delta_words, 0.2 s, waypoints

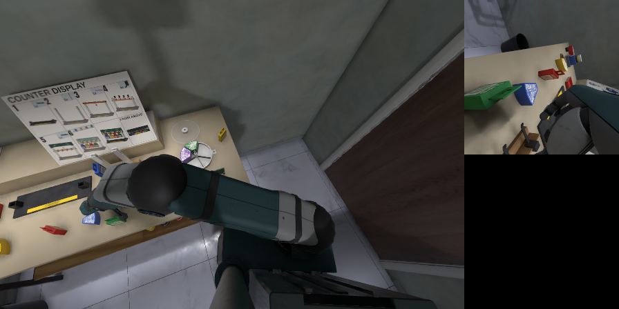R -511 718 171, -18 87 47, -90 5 -44, 42, tips 15 7 125, 15 86 126, 6 44 74. Base. Head 2 62. Camera 804, 0 88 47, 100 0 0

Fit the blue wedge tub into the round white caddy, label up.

R left 40 near 40 cw 2 close 1t500500500i500499500m500500499 B500500500 E500496
